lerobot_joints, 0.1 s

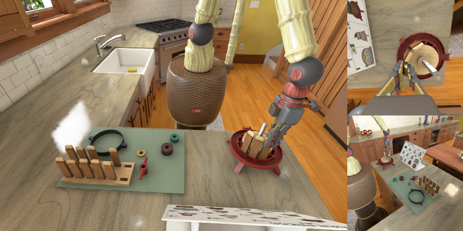R joints -25 18 32 91 -1 37 117, 562 231 174, 1 0 -100, -100 3 -1, 10. Torso joints 413. Base. Camera 1028 -127 653, -79 -1 -62, -2 100 1
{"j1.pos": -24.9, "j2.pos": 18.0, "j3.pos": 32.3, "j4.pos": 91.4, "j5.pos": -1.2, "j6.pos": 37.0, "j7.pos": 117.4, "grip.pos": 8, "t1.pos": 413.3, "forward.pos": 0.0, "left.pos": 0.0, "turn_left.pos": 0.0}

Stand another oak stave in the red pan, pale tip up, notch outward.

{"j1.pos": -24.8, "j2.pos": 18.5, "j3.pos": 32.5, "j4.pos": 91.2, "j5.pos": -1.0, "j6.pos": 36.6, "j7.pos": 117.3, "grip.pos": 0, "t1.pos": 413.3, "forward.pos": 0.0, "left.pos": -0.1, "turn_left.pos": 0.0}
